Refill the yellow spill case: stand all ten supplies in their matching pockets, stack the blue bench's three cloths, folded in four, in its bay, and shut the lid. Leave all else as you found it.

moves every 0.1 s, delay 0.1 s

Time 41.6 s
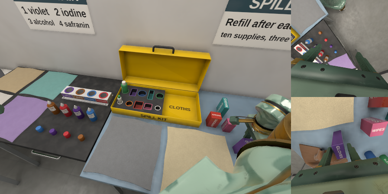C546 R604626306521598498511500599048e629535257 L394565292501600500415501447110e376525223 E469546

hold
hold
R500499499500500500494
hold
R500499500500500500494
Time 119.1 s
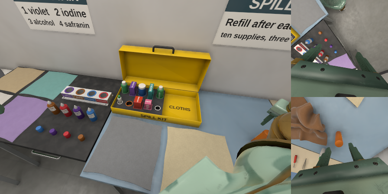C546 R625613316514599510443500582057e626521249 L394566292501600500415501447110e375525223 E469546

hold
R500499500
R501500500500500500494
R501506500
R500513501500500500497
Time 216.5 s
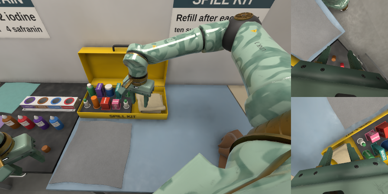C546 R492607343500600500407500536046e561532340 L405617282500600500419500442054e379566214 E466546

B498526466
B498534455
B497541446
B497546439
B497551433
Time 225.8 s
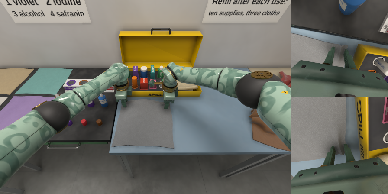C549 R526640358500600501502499600024e569557306 L471641358501600500502500600023e433577297 E500549

hold
R500502500500500500495 L499501500500500501495
hold
hold
R500502500500500500495 L500501500500500500495
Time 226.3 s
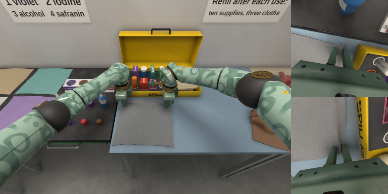C549 R526640358500600501502499600019e569557306 L471641358500600500502500600019e433576297 E500549

hold
R500502500500500500495 L500501500500500500495
hold
hold
R500502499500500500497 L499501500500500500497
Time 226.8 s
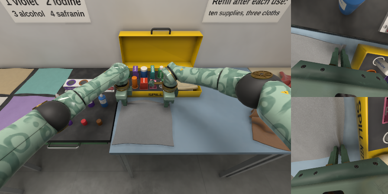C549 R526640358500600501502499600010e569557306 L471641358500600500502500600009e433576297 E500549

R500502499500500500497
hold
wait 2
L499501499500500500490
hold
hold
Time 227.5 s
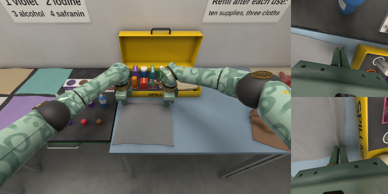C549 R526640358500600501502499600006e569557306 L471641358500600500502500600004e433577297 E500549

hold
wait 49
R500496496 L499495497
R500489492 L499488493
R500482488 L500481488
R500478485 L499478485501500500500
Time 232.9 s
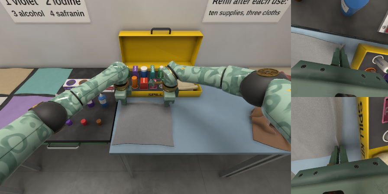C549 R526636355500600501502499600006e573554306 L470636355500600500502500600004e429577296 E500549

R499477483501500500500 L499477483
R499478482501500500500 L499478482501500500500
R499479481501500500500 L499479480501500500500
R500480481502500500500 L499480479501500500500
R499480480502500500500 L498481479502500500500
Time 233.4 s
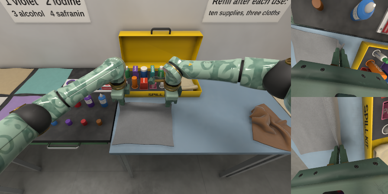C549 R526624346500600504502496600006e583546305 L470625346500600504502496600004e418576294 E500549

R499481479502500500500 L498482479502500500500
R499483478502500500500 L498483478502500500500
R499486478503500500500 L499486478503500501500
R499492478503500500500 L499491477503500501500
R499498477503500500500 L499497476503500500500
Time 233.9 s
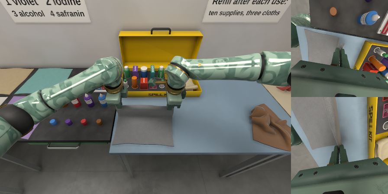C549 R525617335499600510502490600006e589541303 L469617335500600509502491600004e409574292 E500549

R499504476503500500500 L498504476503500500500e488508489
R499508476504500500500 L498509476504500500500e490512487
R499512477504500500500 L498513477504500500500
R499516478504500500500 L499515479504500500500
R499519481503500499500 L499518481503500500500
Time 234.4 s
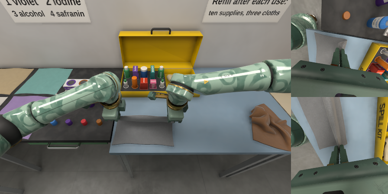C549 R524622323499599517502483599006e592544302 L469622323500599516502484599004e403579285 E500549

R499520483503500500500 L499520483503500500500
R499521484503500500500 L499521485504500500500
R499521486503500500500 L499521486504500500500
R500518490503500500500 L499518489503500500500
R500514493 L499514493
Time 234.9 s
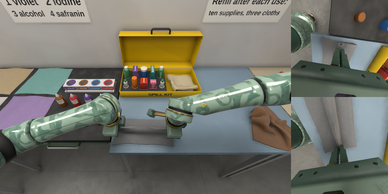C549 R524632315499598522502478598006e591551301 L468633316500598522502478598004e401586278 E500549

R500508496501500500500 L500508497501500500500
L500503499
hold
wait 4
L499500500
hold
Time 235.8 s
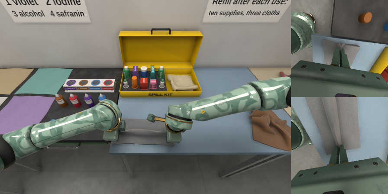C549 R524634314499597523502477597006e591552301 L468635315500597522502478597004e401587277 E500549

hold
hold
R500501497 L500501497
R500503495 L500503494
R500504494 L499504492
R500504495 L499503493
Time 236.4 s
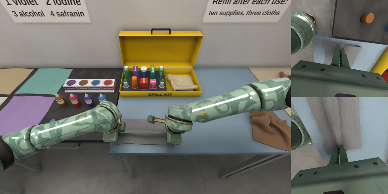C549 R524636313499597523502478597006e591553301 L468636313500597522502478597004e400588275 E500549

R500502497 L500502496
hold
R500500499
hold
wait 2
R500500498499500500506 L500500498499500500510
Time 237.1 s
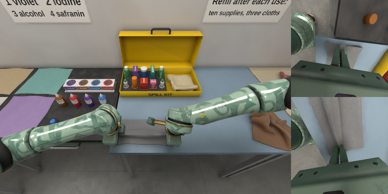C549 R524636312499597523502477597006e590553301 L468637312500597522502478597004e400588275 E500549

R500500496498500500520 L500500496498500500522
R500499494497500500500 L500499494497500500500
R500499492496500500512 L500499492496500500512
R500499490495500500500 L500499490495500500500
R500500488495500500506 L500500488495500500506
